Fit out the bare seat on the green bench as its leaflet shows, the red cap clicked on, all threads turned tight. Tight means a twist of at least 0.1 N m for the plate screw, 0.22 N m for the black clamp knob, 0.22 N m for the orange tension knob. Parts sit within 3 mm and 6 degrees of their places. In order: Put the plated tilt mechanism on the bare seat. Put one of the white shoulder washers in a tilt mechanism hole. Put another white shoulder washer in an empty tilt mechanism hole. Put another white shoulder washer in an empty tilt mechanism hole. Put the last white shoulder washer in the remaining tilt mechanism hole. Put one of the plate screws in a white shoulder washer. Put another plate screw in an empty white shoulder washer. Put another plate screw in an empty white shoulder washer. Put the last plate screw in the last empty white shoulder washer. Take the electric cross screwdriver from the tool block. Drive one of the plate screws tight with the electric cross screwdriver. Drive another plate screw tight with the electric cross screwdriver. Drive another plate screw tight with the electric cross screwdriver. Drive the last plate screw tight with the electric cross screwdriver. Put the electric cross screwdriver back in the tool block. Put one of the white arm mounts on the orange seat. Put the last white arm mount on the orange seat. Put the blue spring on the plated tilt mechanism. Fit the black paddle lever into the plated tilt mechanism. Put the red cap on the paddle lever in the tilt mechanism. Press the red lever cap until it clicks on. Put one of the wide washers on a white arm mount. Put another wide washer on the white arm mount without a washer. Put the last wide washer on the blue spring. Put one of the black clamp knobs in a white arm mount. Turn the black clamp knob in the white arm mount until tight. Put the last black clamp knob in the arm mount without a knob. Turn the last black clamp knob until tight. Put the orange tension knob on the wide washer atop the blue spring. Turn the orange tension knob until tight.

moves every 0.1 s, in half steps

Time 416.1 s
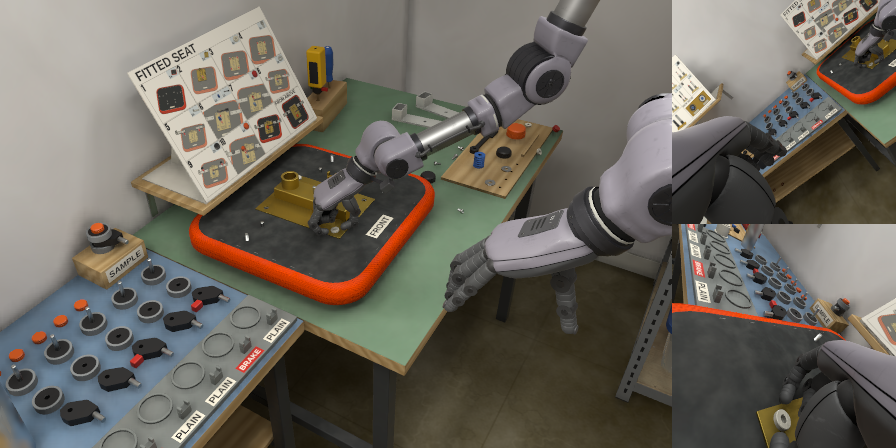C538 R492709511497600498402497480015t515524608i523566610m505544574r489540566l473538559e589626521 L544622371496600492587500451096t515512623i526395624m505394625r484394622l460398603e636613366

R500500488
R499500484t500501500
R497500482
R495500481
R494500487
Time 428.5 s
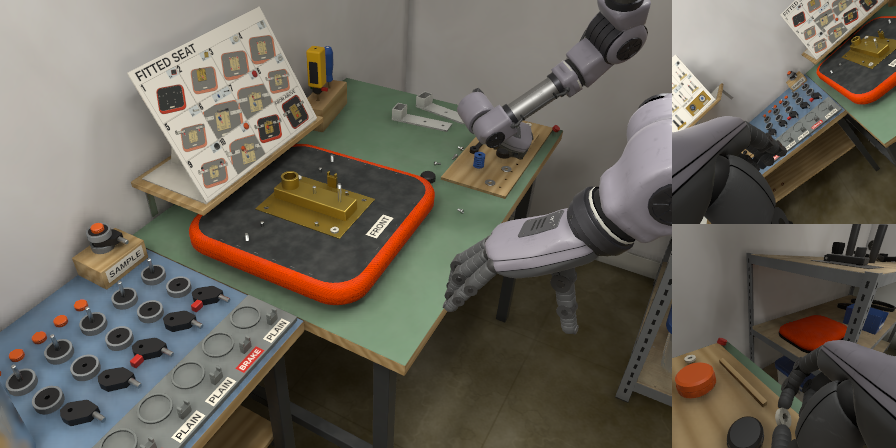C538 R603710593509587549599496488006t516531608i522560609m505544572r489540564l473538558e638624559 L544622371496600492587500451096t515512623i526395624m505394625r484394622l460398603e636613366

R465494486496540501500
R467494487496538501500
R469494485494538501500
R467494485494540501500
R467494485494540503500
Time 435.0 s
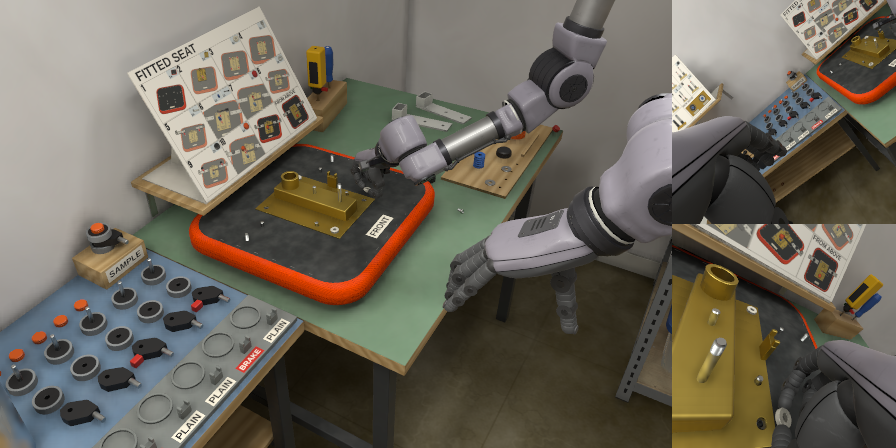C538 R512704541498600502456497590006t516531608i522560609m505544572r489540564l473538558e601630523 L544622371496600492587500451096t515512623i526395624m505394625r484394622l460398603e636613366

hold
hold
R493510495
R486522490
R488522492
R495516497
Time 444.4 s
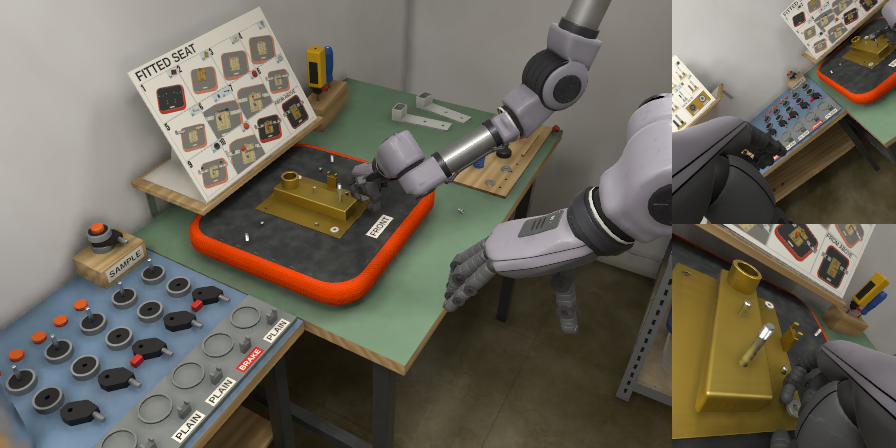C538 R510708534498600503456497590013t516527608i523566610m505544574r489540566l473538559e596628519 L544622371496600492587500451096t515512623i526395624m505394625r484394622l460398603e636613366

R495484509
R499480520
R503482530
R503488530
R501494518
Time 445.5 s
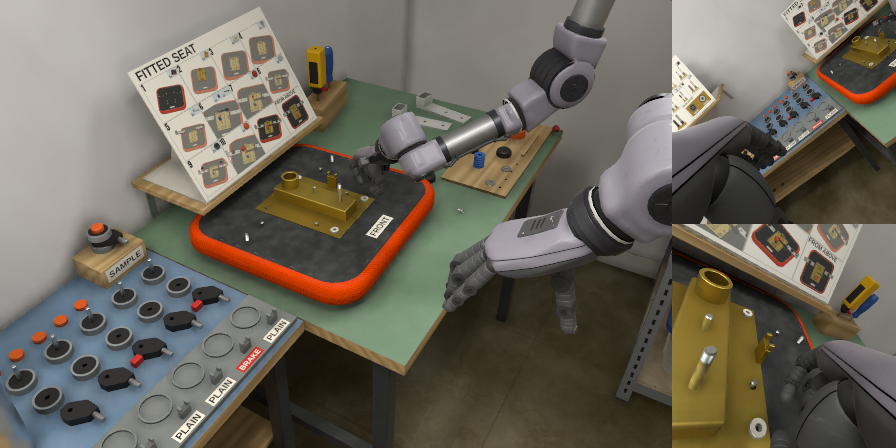C538 R513702543498600502457497590014t515526608i523566610m505544574r489540566l473538559e603630525 L544622371496600492587500451096t515512623i526395624m505394625r484394622l460398603e636613366

R571490559500508500500i500501500
R581496567500510500500
R583498569500510500500
R583500571500510500500
R586500572502510498500
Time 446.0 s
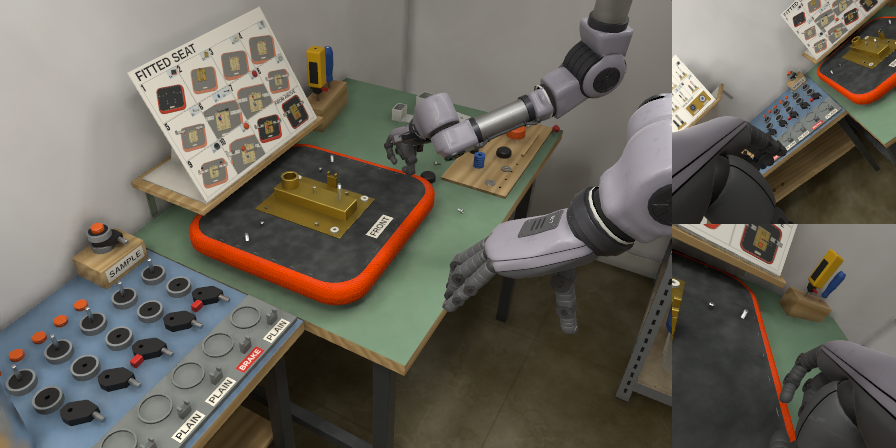C538 R534700560497600502465497594015t515526608i523567610m505544574r489540566l473538559e623631539 L544622371496600493587500451096t515512623i526395624m505394625r484394622l460398603e636613366

R583502571502510498500
R581502569500512500500
R583504569500512500500
R585504570500510500500
R583504569500510500500
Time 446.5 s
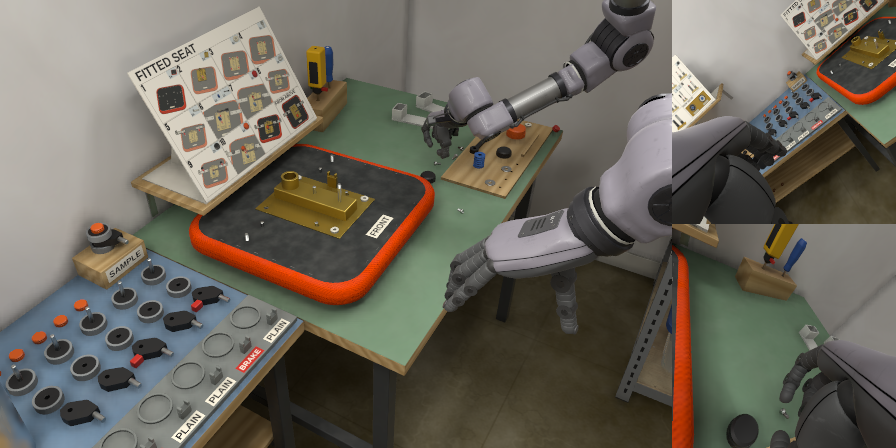C538 R557701579498600503474497597015t515526608i523567610m505544574r489540566l473538559e641624556 L544622371496600493587500451096t515512623i526395624m505394625r484394622l460398603e636613366

R585504570500510498500
R583506569500510500500
R583506571502510500500
R583506571500510500500
R583506571500512500500
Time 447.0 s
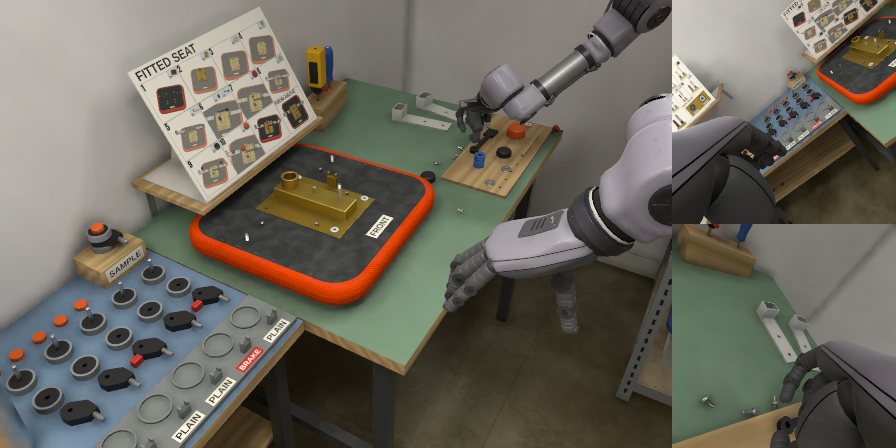C538 R580703598498600503484497599015t515526608i523567610m505544574r489540566l473538559e654611572 L544622371496600493587500451096t515512623i526395624m505394625r484394622l460398603e636613366

R583506569500510500500
R585506570500510498500
R583506571500510498500
R583508571500512500500
R583510569502510500500
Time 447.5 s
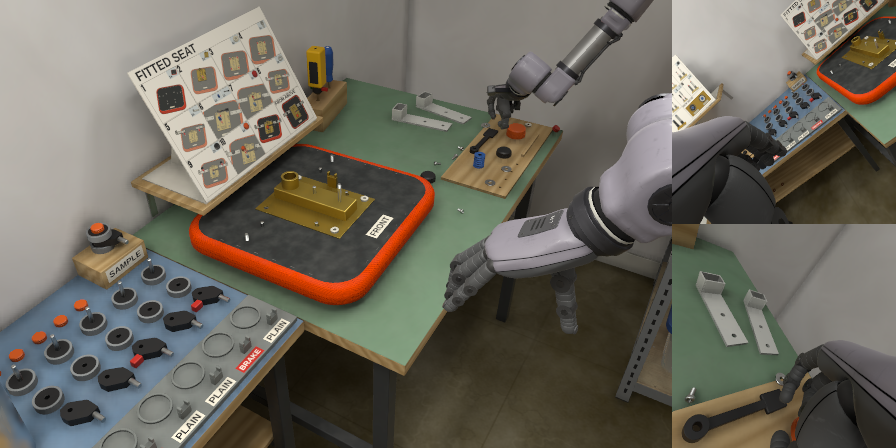C538 R602705617499600503494497600015t515526608i523567610m505544574r489540566l473538559e660598584 L544622371496600493587500451096t515512623i526395624m505394625r484394622l460398603e636613366

R583510569502510500500
R583510569500510500500
R581510567500510500500
R574510562500510500500
R564512552500508500500
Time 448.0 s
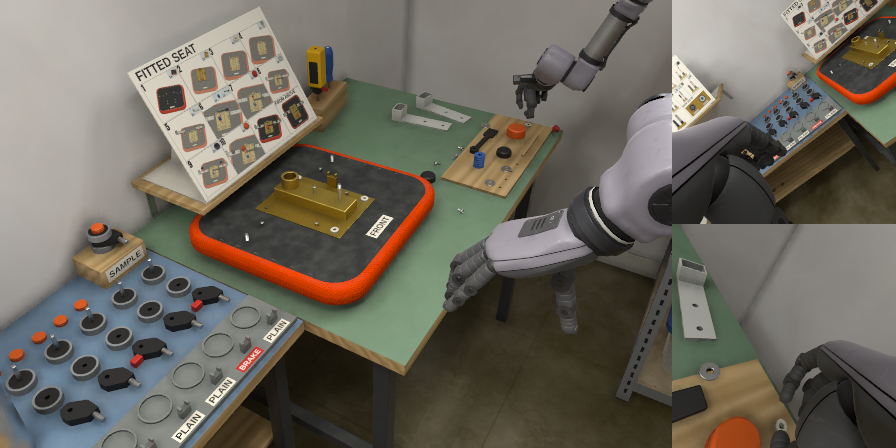C538 R624707635499600503503497600015t515526608i523567610m505544574r489540566l473538559e663592587 L544622371496600492587500451096t515512623i526395624m505394625r484394622l460398603e636613366

R545510535
R528510520500504498500
R512508510
R505504505
R503502504502500500500
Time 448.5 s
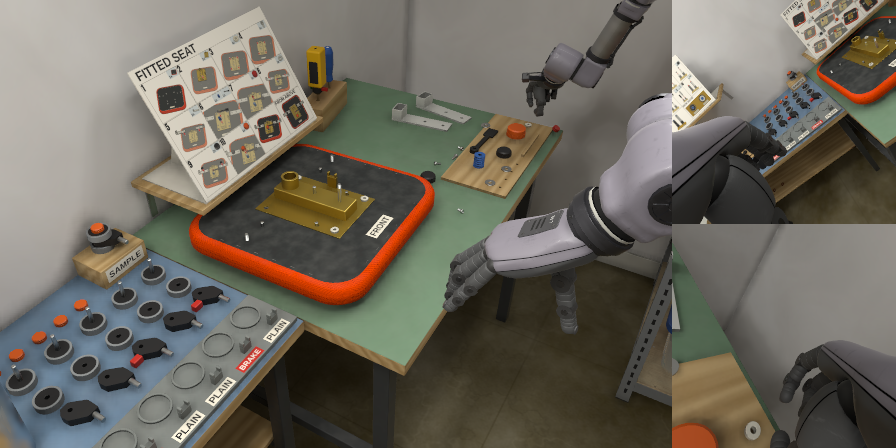C538 R631710640500600503506497600015t515526608i523567610m505544574r489540566l473538559e662593586 L544622371496600492587500451096t515512623i526395624m505394625r484394622l460398603e636613366

hold
hold
hold
hold
hold
R496520501
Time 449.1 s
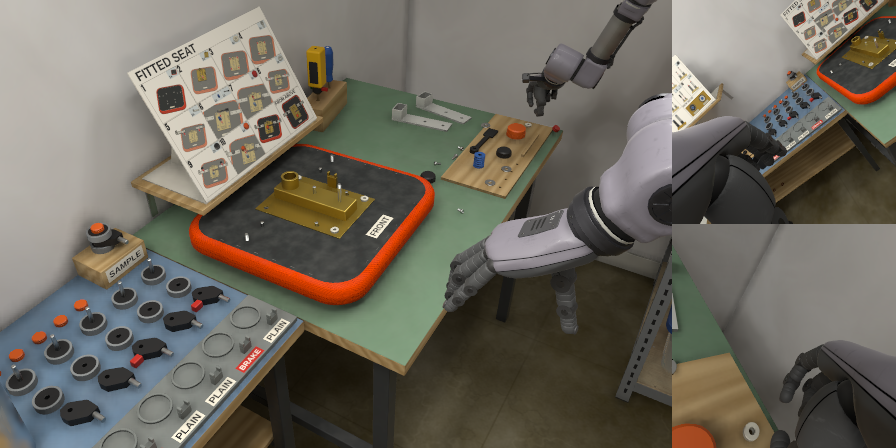C538 R632710641500600504506496600015t515526608i523567610m505544574r489540566l473538559e662594586 L544622371496600492587500451096t515512623i526395624m505394625r484394622l460398603e636613366

R492540499
R491548497500500502500
R494546499
R496538501
R496526501
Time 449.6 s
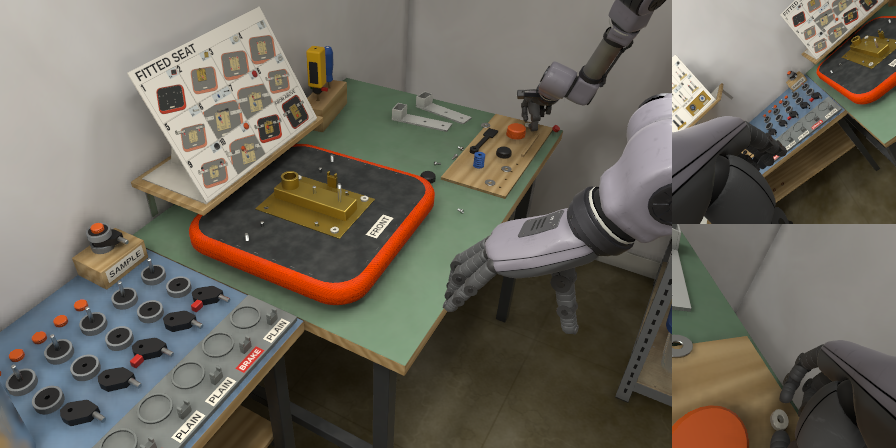C538 R629722640499600504506497600015t515526608i523567610m505544574r489540566l473538559e654606579 L544622371496600492587500451096t515512623i526395624m505394625r484394622l460398603e636613366

R500512500
R502504500
hold
Rt500500501
Rt500501501i500498500
Rt500504501i500495500
hold
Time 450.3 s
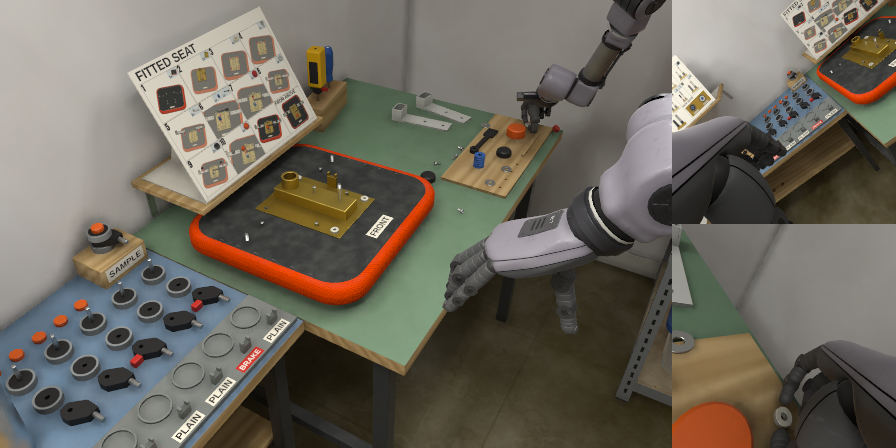C538 R630723640499600503506497600011t516527608i522564610m505544574r489540566l473538559e653608578 L544622371496600492587500451096t515512623i526395624m505394625r484394622l460398603e636613366

Ri500495500
Ri499495500
Rt500502500i500495500
Rt499503501i499495500
Rt500499500i500500499
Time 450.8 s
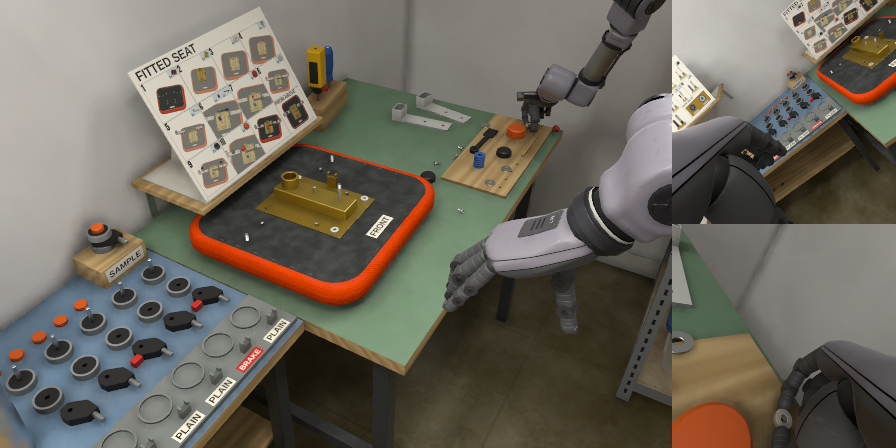C538 R630723640499600504506497600006t516530608i522558610m505544574r489540566l473538559e653608578 L544622371496600492587500451096t515512623i526395624m505394625r484394622l460398603e636613366

Rm500500499r500500499l500500499
hold
Rt500500501i500498500m500500498r500500498
Rt500500501
hold
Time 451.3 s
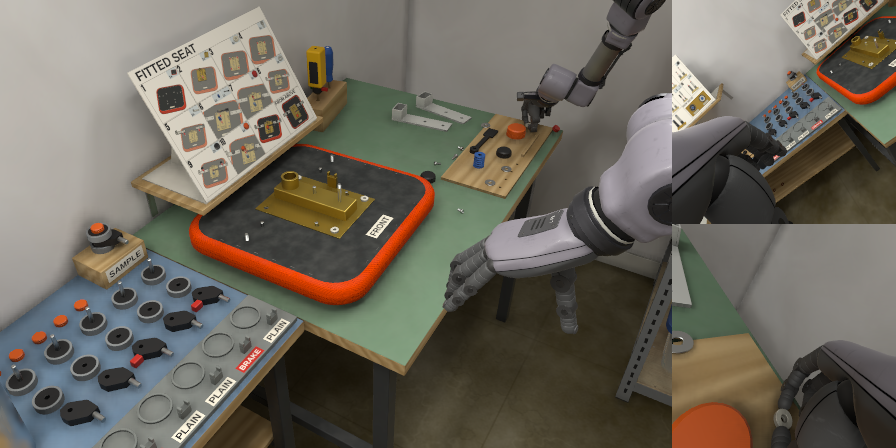C538 R630723641499600504506496600007t516529608i522559610m505544572r489540564l473538558e653608578 L544622371496600492587500451096t515512623i526395624m505394625r484394622l460398603e636613366

R500500500
R500492500
R500482500
R498470498t500501499
R489458494500498500500
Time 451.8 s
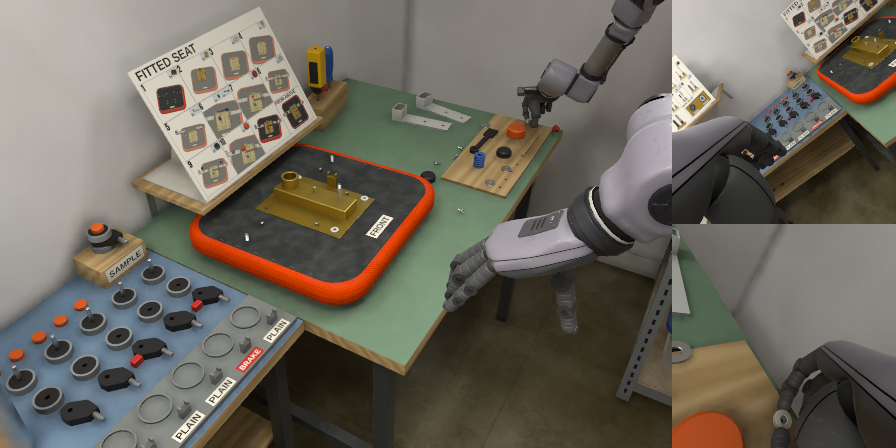C538 R629718640499600504506496600007t516529608i522558610m505544572r489540564l473538558e656604580 L544622371496600492587500451096t515512623i526395624m505394625r484394622l460398603e636613366

R468444479500492500500
R447438464498488500500t500501500
R429442451498484500500
R417452445500480500500
R410462438500478500500
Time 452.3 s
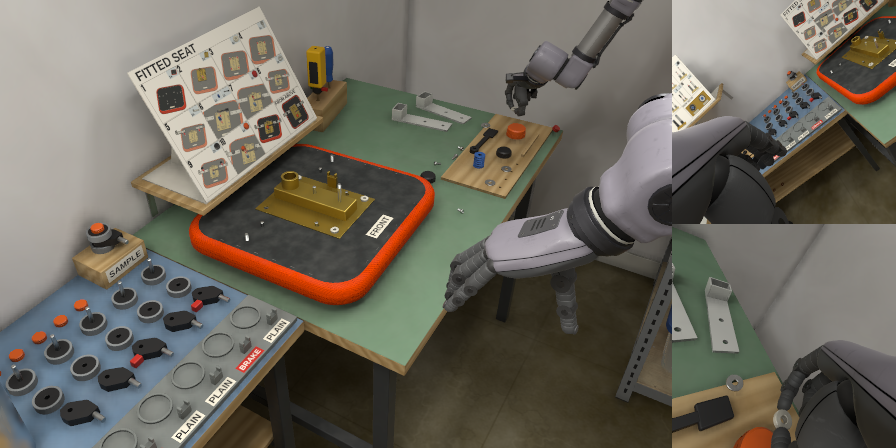C538 R612703629499600503492497600007t516529608i522558610m505544572r489540564l473538558e661591589 L544622371496600492587500451096t515512623i526395624m505394625r484394622l460398603e636613366

R412470440500478500500
R415476444500480500500
R424484450500482500500
R443494461498486500500
R461502474498490502500
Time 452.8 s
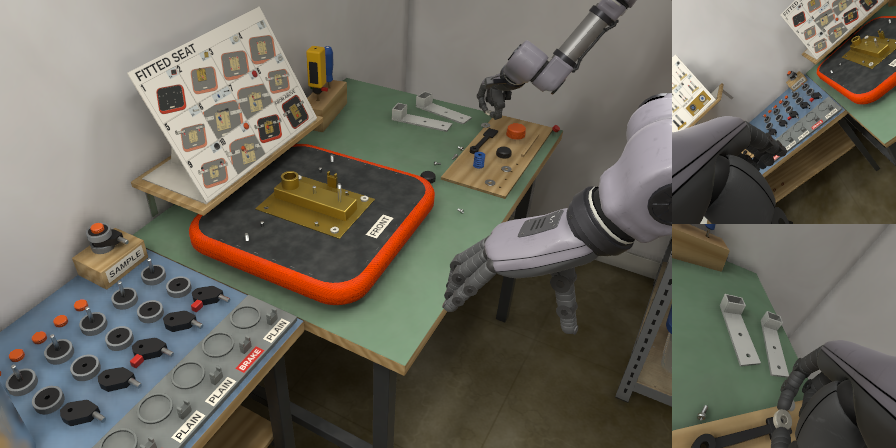C538 R593699616498600503476497597007t516529608i522558610m505544572r489540564l473538558e658593589 L544622371496600492587500451096t515512623i526395624m505394625r484394622l460398603e636613366

R480504487
hold
hold
hold
B503497504
B510488514
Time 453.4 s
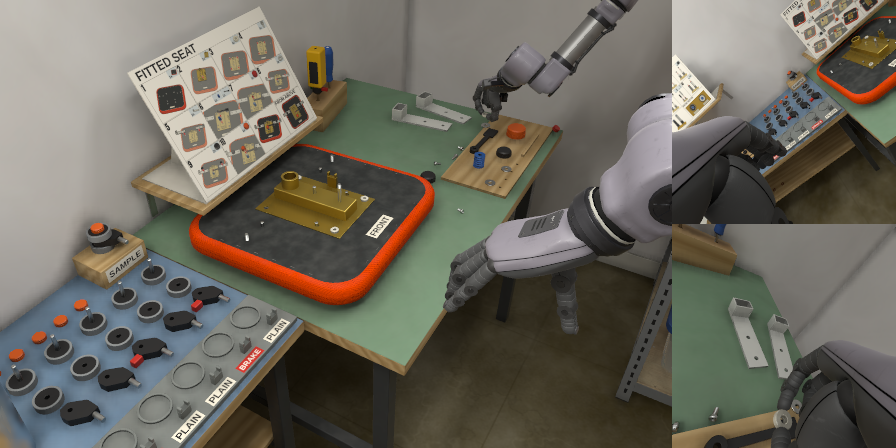C538 R591699615498600503475497597007t516529608i522558610m505544572r489540564l473538558e657595588 L544622370496600492587500451096t515512623i526395624m505394625r484394622l460398603e636613367

B520477529
B529466542
B535460551
B537457555
B535460552
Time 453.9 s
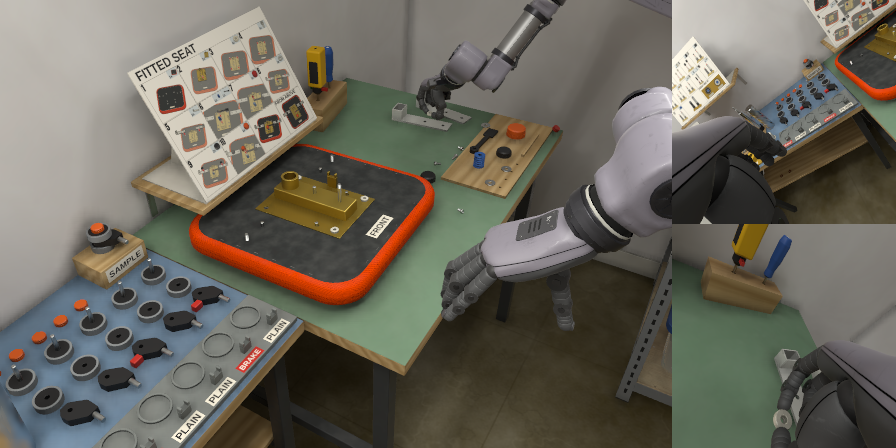C538 R550699619497600502460497592007t515529608i522558610m505544572r489540564l473538558e620595602 L542622370497600492594500466096t515512623i526395624m505394625r484394622l460398603e634613380

B530466543
B521476531
B511487516
hold
hold
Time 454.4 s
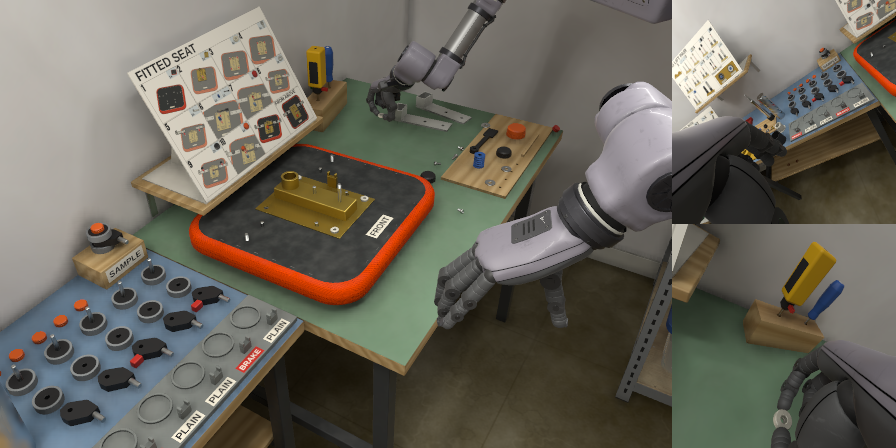C538 R524699618497600502451497587007t515529608i522558610m505544572r489540564l473538558e595595608 L540622369498600492597500475096t515512623i526395624m505394625r484394622l460398603e631613389

hold
hold
hold
hold
R495478493
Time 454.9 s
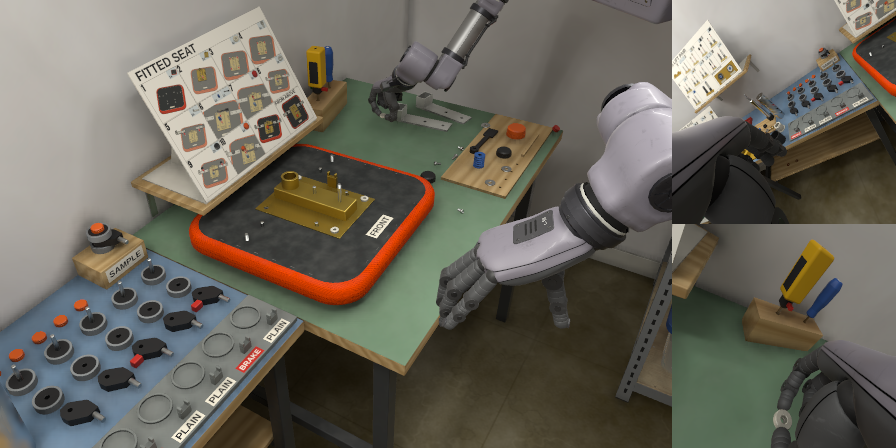C538 R525699618497600502451497587007t515529608i522558610m505544572r489540564l473538558e596595608 L541622369498600492597500475096t515512623i526395624m505394625r484394622l460398603e631613388

R489454482500498500500
R475442462500496500500
R461446440500494500500
R450454421500492500500
R444464412500490500500
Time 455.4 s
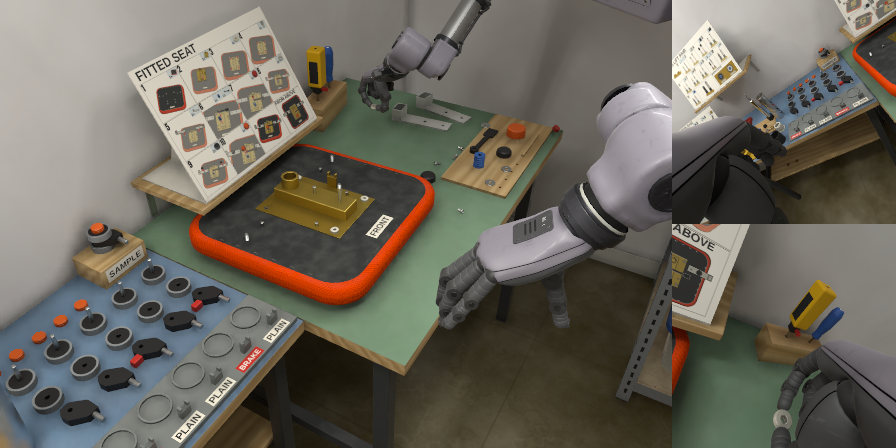C538 R517686605497600502448497585007t515529608i522558610m505544572r489540564l473538558e592591612 L541622369498600492597500475096t515512623i526395624m505394625r484394622l460398603e631613388

R444474410500490500500
R442480409500490500500
R440484409500488500500
R438488409500488500500
R440492409500488500500
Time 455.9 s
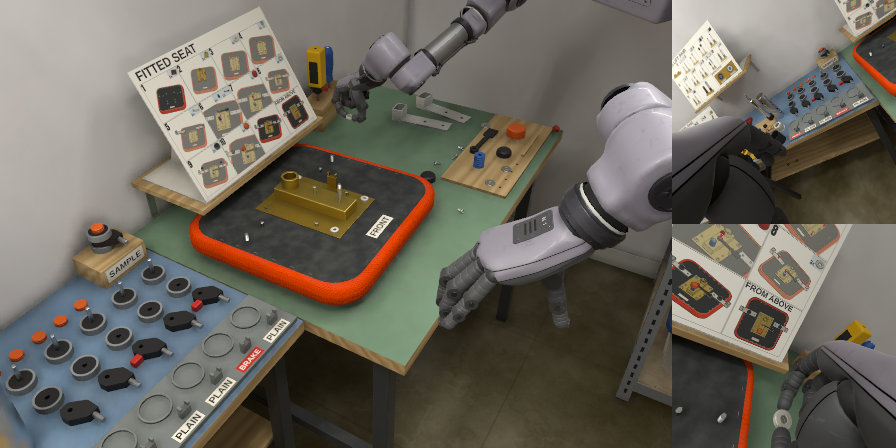C538 R501680581497600502439497579007t515529608i522558610m505544572r489540564l473538558e590611595 L541622369498600491597500475096t515512623i526395624m505394625r484394622l460398603e631613388

R440496409500488500500
R438500411500486500500
R436502412500486500500
R436504412500484500500
R434506412500484500500
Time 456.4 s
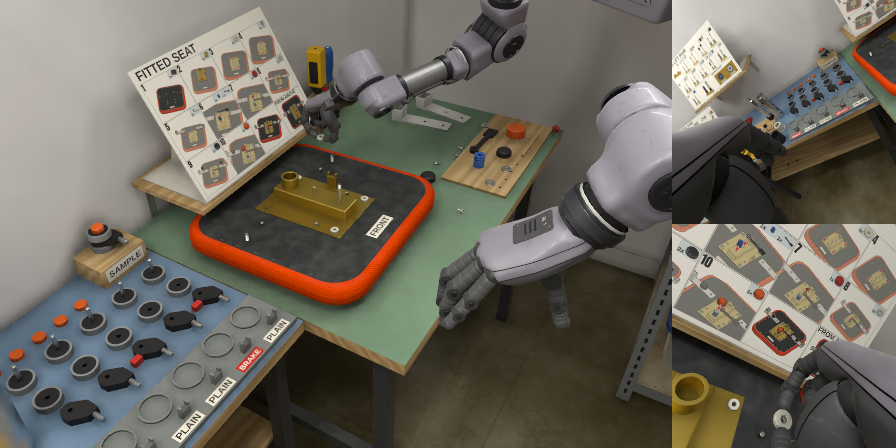C538 R484680557497600502430497571007t515529608i522558610m505544572r489540564l473538558e580627568 L541622369498600491597500475096t515512623i526395624m505394625r484394622l460398603e631613388

R433510416500482500500
R431514419498480502500
R432522424498476502500
R429532431500474500500
R431546453500470500500
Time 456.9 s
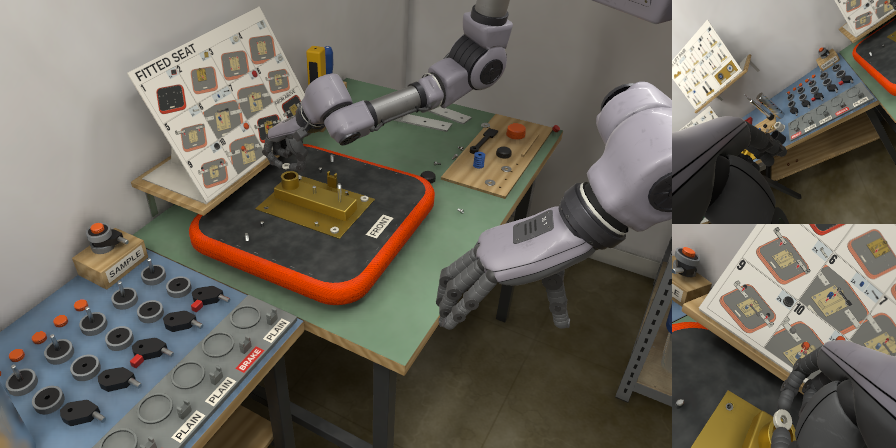C538 R465686536497600501417497555007t515529608i522558610m505544572r489540564l473538558e565631547 L541622369498600491597500475096t515512623i526395624m505394625r484394622l460398603e631613388

R439558476498466502500
R459566507498468502500
R476566524500476502500
R490552526500486502500
R499532516498492500500
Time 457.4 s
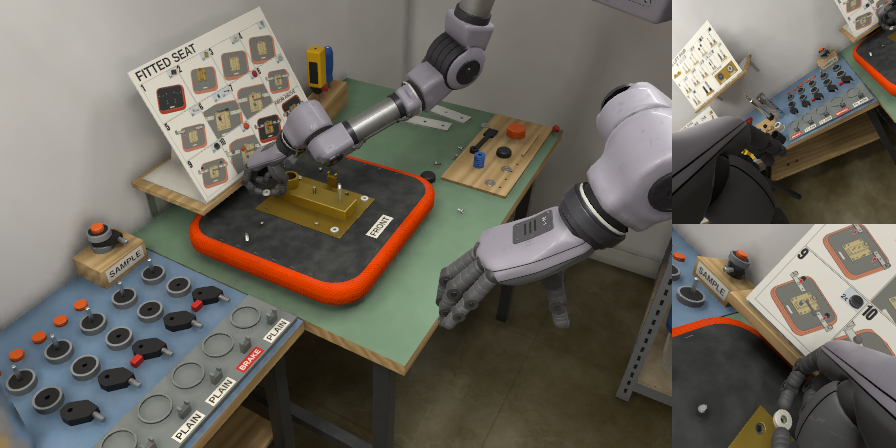C538 R454701536497600501406497533007t515529608i522558610m505544572r489540564l473538558e555629546 L541622369498600492597500475096t515512623i526395624m505394625r484394622l460398603e631613388

R501520508
R499510506
hold
R500502502
hold
